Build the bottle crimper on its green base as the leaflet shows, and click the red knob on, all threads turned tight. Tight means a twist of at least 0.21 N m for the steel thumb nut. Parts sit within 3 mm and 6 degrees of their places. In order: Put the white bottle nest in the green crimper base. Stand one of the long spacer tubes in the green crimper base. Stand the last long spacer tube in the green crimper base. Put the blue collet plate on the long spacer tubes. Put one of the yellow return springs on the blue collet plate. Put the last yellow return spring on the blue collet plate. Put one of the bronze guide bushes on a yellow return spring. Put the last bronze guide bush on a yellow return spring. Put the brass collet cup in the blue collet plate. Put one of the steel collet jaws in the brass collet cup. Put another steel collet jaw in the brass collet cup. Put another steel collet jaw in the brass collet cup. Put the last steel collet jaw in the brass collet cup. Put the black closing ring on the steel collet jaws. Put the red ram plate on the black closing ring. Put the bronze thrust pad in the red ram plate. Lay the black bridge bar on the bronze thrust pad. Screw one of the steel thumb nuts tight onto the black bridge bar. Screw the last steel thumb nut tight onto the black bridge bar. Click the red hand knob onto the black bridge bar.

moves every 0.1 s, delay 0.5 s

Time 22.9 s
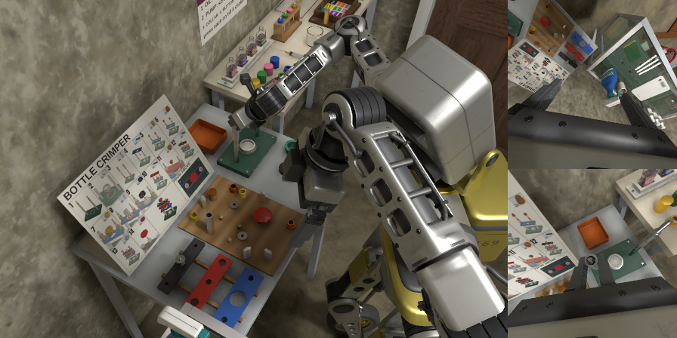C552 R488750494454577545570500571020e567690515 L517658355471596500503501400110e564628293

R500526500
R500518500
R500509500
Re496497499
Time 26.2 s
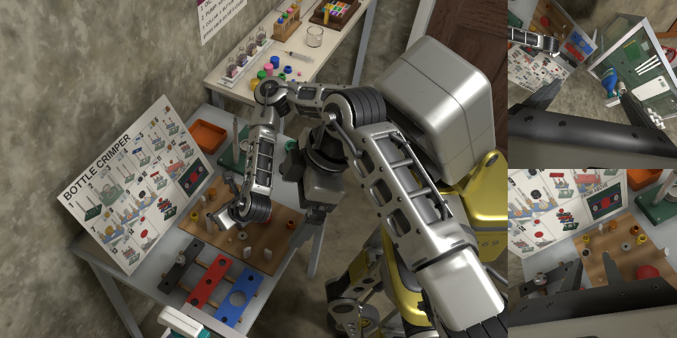C552 R479768427454576546571500571037e515704469 L517658355471596500503501400110e564628293

R492515510
R489519512
R488519511e502503503
R491516509
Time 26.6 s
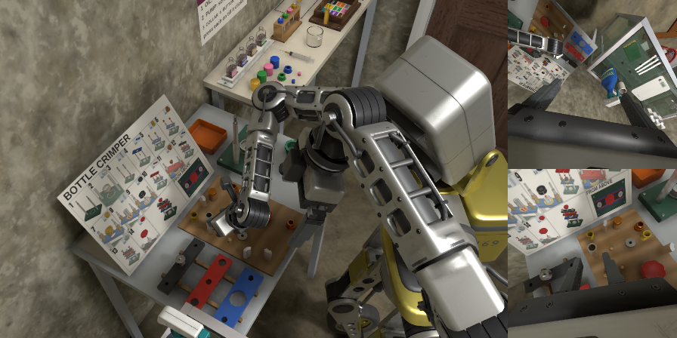C552 R477768423454577545571500571037e514705466 L517658355471596500503501400110e564628293

R493511507
R496506504
hold
hold
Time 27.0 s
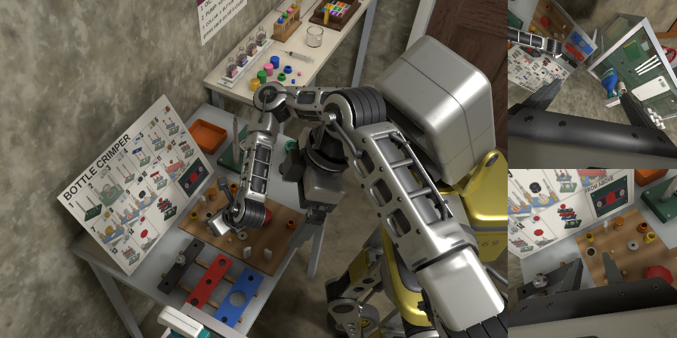C552 R474773427454577545571500571037e515707468 L517658355471596500503501400110e564628293

hold
R500500500500500500473
hold
hold
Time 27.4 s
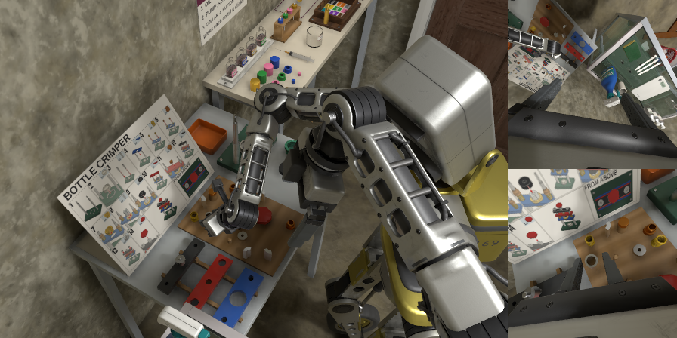C552 R471779430454577545571500571037e516708468 L517658355471596500503501400110e564628293

hold
hold
hold
R501490500
R502480501
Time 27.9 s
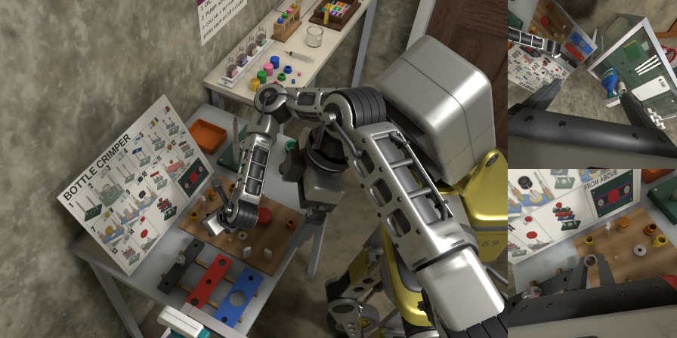C552 R471779430454577545571500571020e516708468 L517658355471596500503501400110e564628293

R507470506500501500500
R515462511500502500500
R523458518500503500500
R529457523500504500500
R531458529500504500500e517476532
R530461534501504500500e520468533
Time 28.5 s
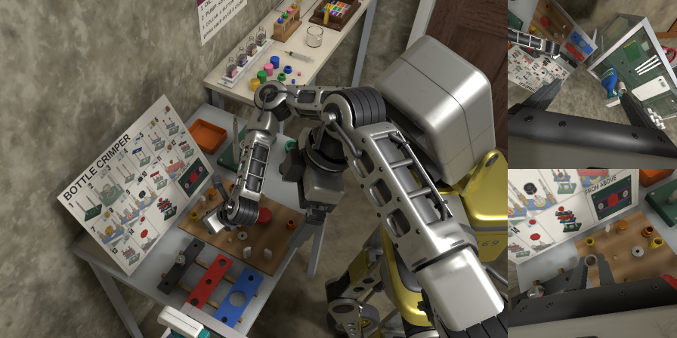C552 R472774430454577545570500571019e516706470 L517658355471596500503501400110e564628293

R526467542501505499500e528471536 Le500499501
R522471549500505499500
R519476553500505500500
R516478555501505500500
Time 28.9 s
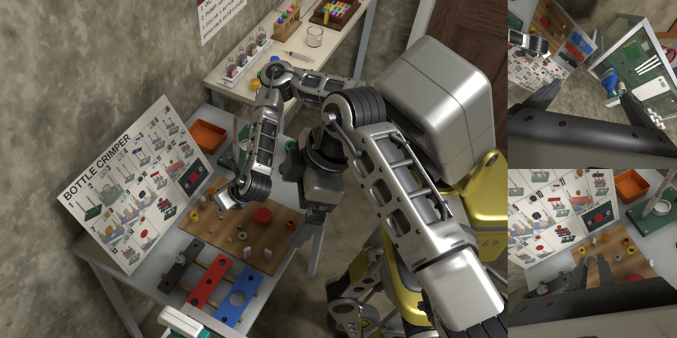C552 R481757437456577546573501568019e519697480 L517658355471596500503501400110e564628293

R514480556501505500500
R512481557500505500500
R511483557500505500500
R510484558501505500500
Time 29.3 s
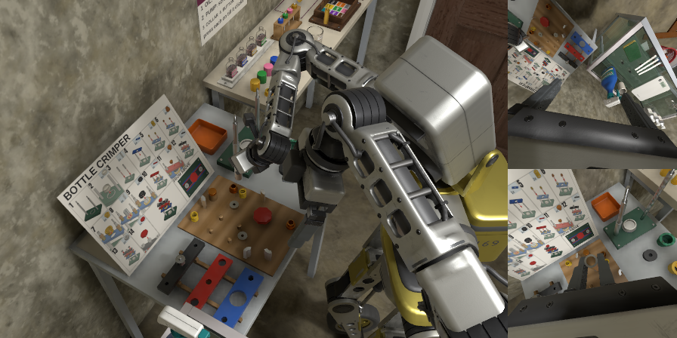C552 R492741455459577549577501564019e533686497 L517658355471596500503501400110e564628293

R509485558501504500500
R508485557500504500500
R508487553500503500500
R507490545501502500500
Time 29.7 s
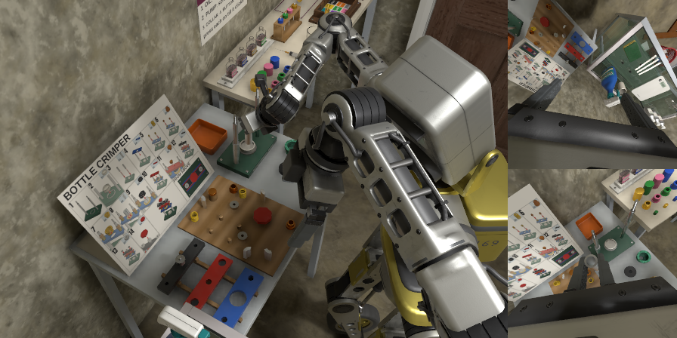C552 R499732480462577552581501558019e558686512 L517658355471596500503501400110e564628293

R504492534501502500500
R502495524
R501498512
R501499503
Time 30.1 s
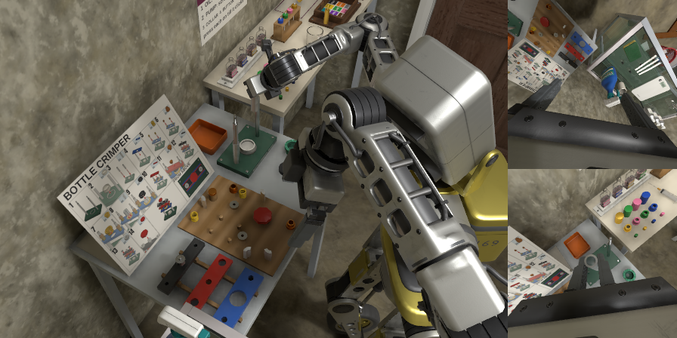C552 R503725505466577554585501552019e581689516 L517658355471596500503501400110e564628293

hold
hold
R499503500
R499506500
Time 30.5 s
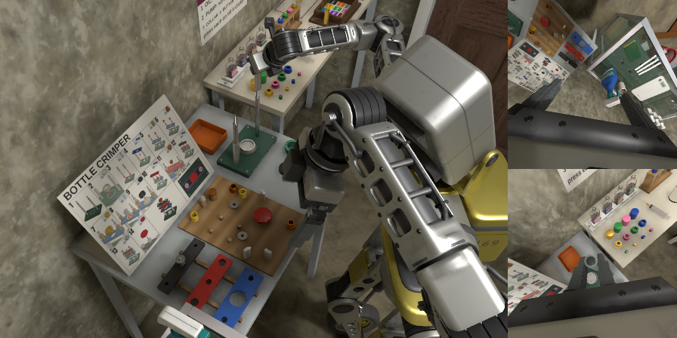C552 R505722521468577555586500550019e590691516 L517658355471596500503501400110e564628293

R499510500
R500515499
R500523500e503504499
R500530500
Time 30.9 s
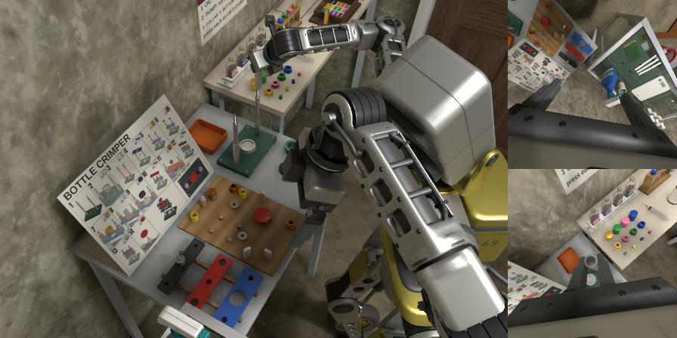C552 R505722522468577555587500550019e590691516 L517658355471596500503501400110e564628293

R500534500
R500535500
R500534500
R500534499
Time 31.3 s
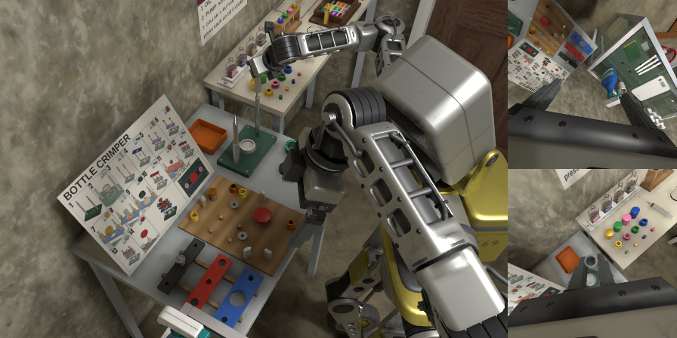C552 R505728522468577556586500550019e590691516 L517658355471596500503501400110e564628293

R500534499
R500534500
R500534500
R500534500
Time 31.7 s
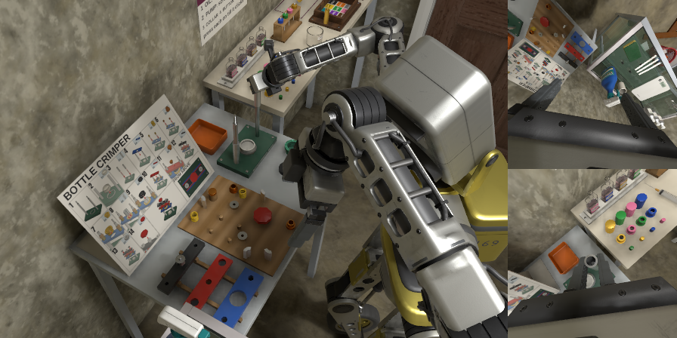C552 R505742522468577556587500550019e590691516 L517658355471596500503501400110e564628293

R500534499
R500532499
R501525500
R501518500
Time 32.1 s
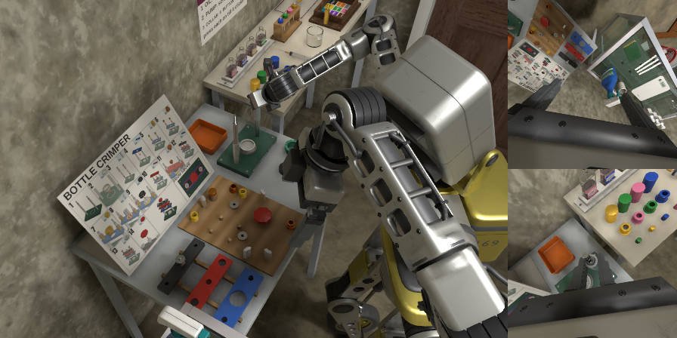C552 R505758522468577556587500550019e586691516 L517658355471596500503501400110e564628293

R500509500
hold
hold
R500500500500500500540
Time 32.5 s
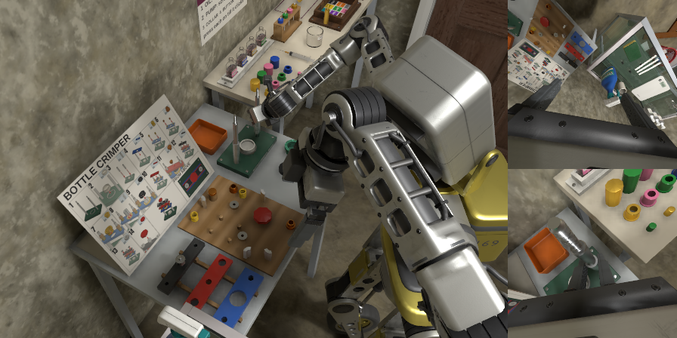C552 R505772522468577556587500550019e579691516 L517658355471596500503501400110e564628293

R500500500500500500540
R500500500500500500540
R500500500500500500524
hold
hold
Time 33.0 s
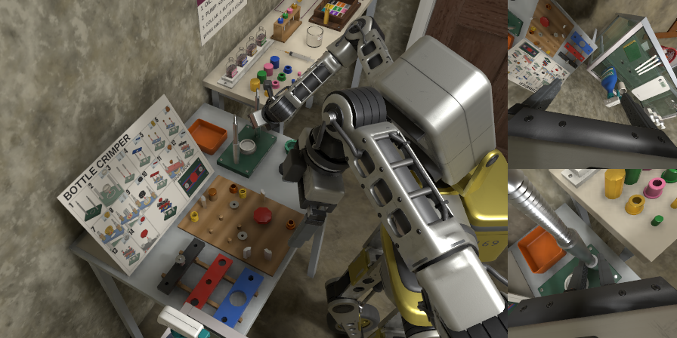C552 R505776522468577556587500550019e576692516 L517658355471596500503501400110e564628293

R502495496
R506486489
R507482482499501500500
R505485475499503499500
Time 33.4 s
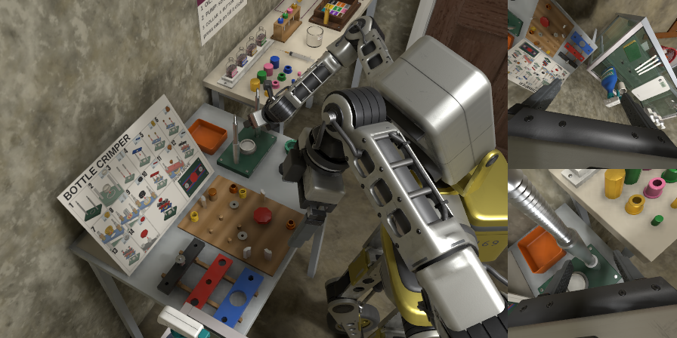C552 R505776522468577556587500550076e576692516 L517658355471596500503501400110e564628293

R501490465497505498500
R497493452495508498500
R496496443494510497500e451499491 Le500500500
R496498440493512497500e445497487
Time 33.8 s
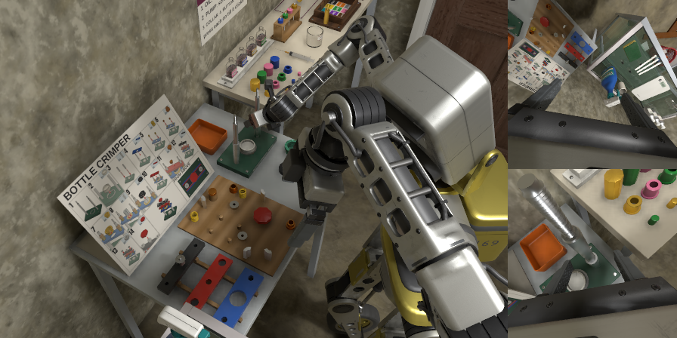C552 R506773520468577556586500550076e578691516 L517658355471596500503501400110e564628293

R494497441492513497500e445498481
R495500440491513497500e447501476
R494501439491514497500
R493501439490515498500
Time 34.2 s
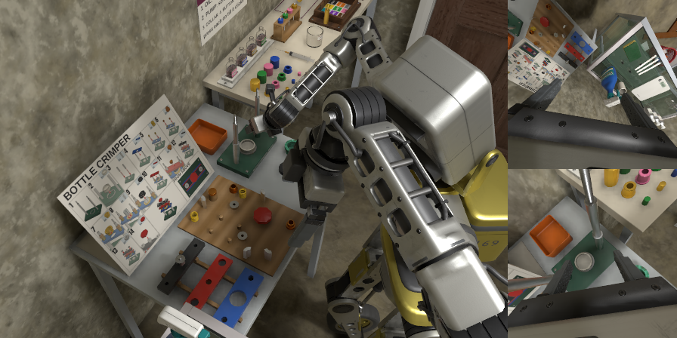C552 R507768507472579555589501545076e572692515 L517658355471596500503501400110e564628293

R493501439489516499500
R494502439489516499500
R493504439489515500500e469508467
R492505439489515501500e472509465
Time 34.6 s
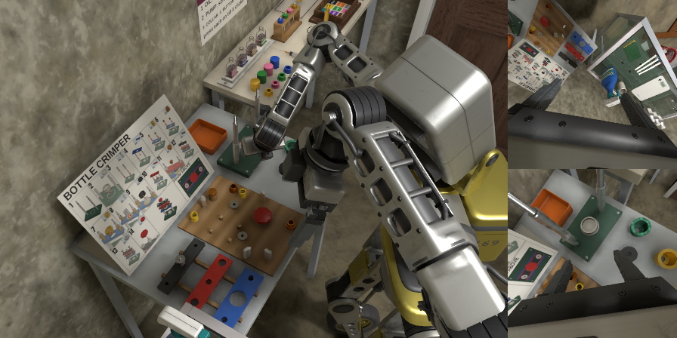C552 R505767478487587548597501526076e547691507 L517658355471596500503501400110e564627293

R492506439489515501500e476512465
R492507439489515502500e480513466
R492509439490515502500e482513464
R491511440491514502500
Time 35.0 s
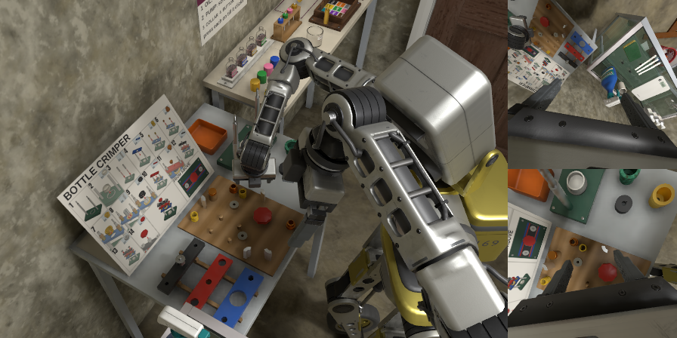C552 R502767450499593536600500502076e530695494 L517658355471596500503501400110e564628293

R491512440491513503500
R491513441492512504500
R491513445493510504500
R492513451495508503500
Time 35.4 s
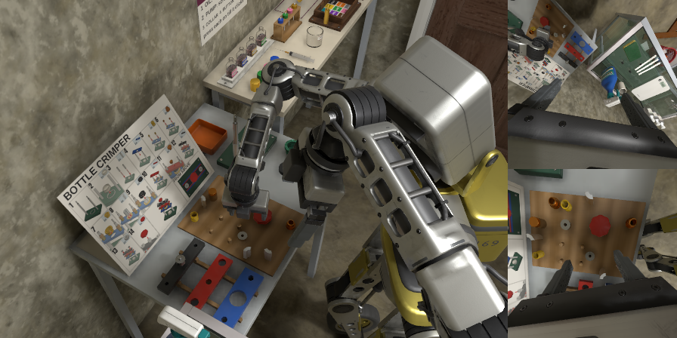C552 R499770423504598520598500479076e519699478 L517658355471596500503501400110e564628293

R493512462496506503500e497506469
R495509473497504502500e499504477
R496505484498502502500
R498502493499501501500
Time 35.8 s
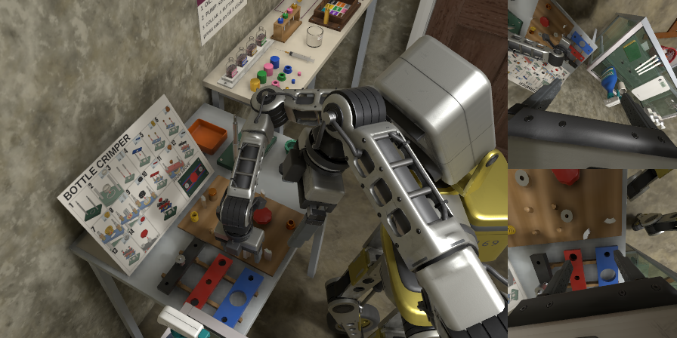C552 R495775396504600507591500459076e513706460 L517658355471596500503501400110e564628293

hold
hold
hold
R501510501
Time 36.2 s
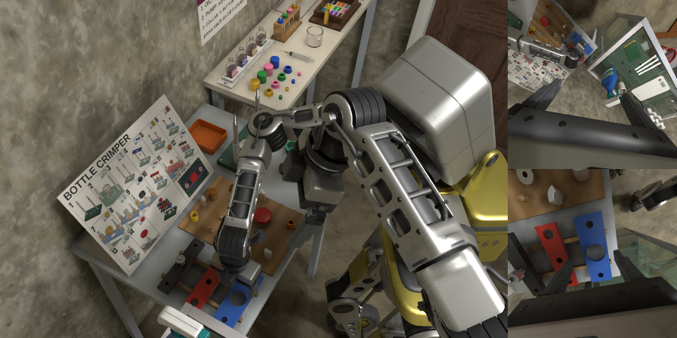C552 R492780379501600501587500450076e511710446 L517658355471596500503501400110e564627293

R502519501
R502524501
R500525501
R501522501
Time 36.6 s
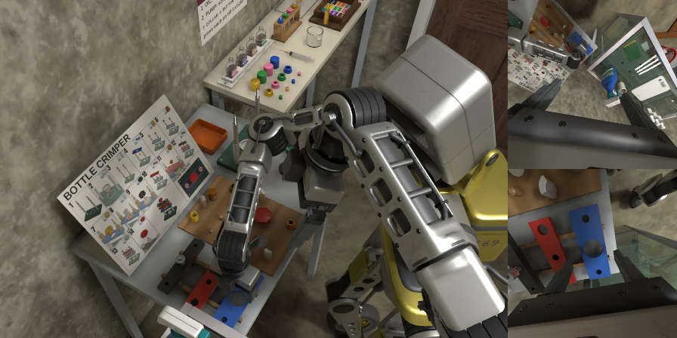C552 R492781377500600500586500449076e512711445 L517658355471596500503501400110e564627293

R500515500
R500508500
R500502500
hold
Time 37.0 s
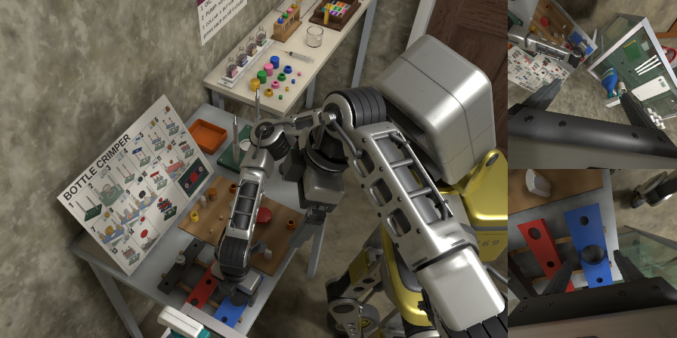C552 R492789377500600500586500449076e513714444 L517658355471596500503501400110e564627293

hold
R500500500500500500470
hold
hold
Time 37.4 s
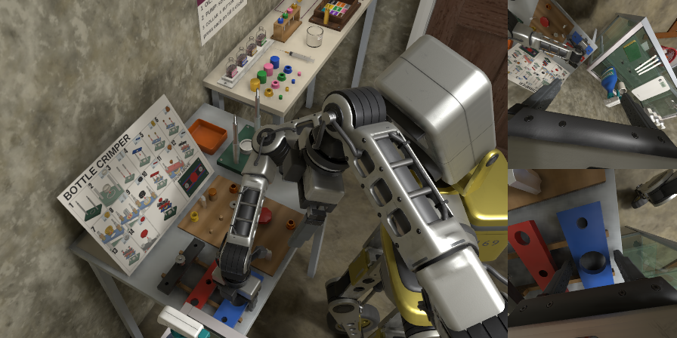C552 R492795377500600500586500449076e514718443 L517658355471596500503501400110e564627293

hold
hold
hold
R500486502
R500470505
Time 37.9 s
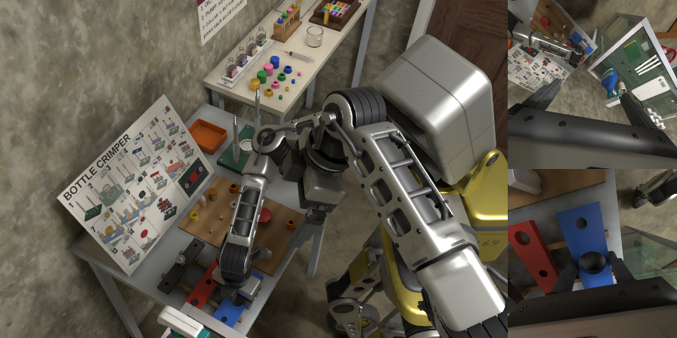C552 R492795377500600500586500449057e514718443 L517658355471596500503501400110e564627293

R500458515e492475522
R501454528
R501456538
R502461544
R503466549
R502470551
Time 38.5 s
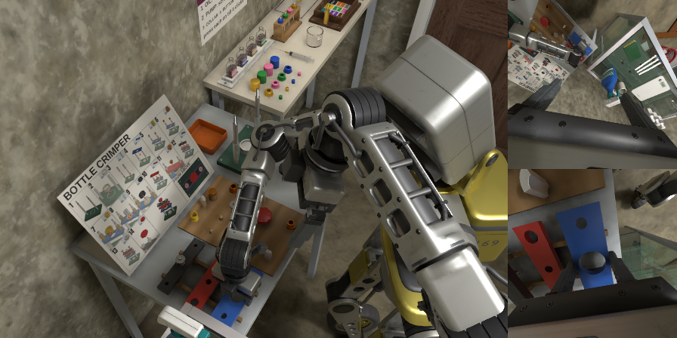C552 R492788378500600500586500449058e513715445 L517658355471596500503501400110e564627293

R502473553
R502475555e524481546
R502477555
R502479555
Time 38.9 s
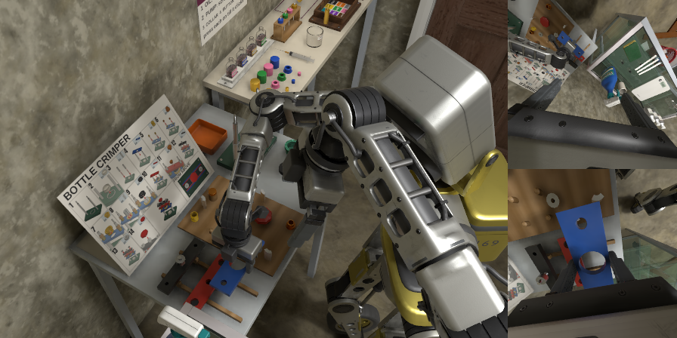C552 R493770394500600500586500449058e513704463 L517658355471596500503501400110e564628293

R502481556
R502482556
R503482556
R503483556
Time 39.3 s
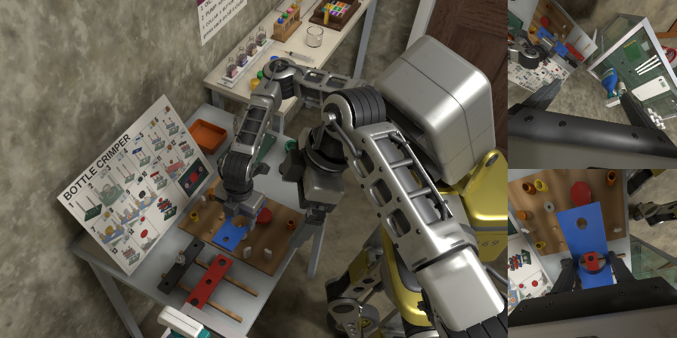C552 R494758417500600500586500449058e521697484 L517658355471596500503501400110e564628293

R502484557501499500500
R502484557
R502485557500500500500
R502487557
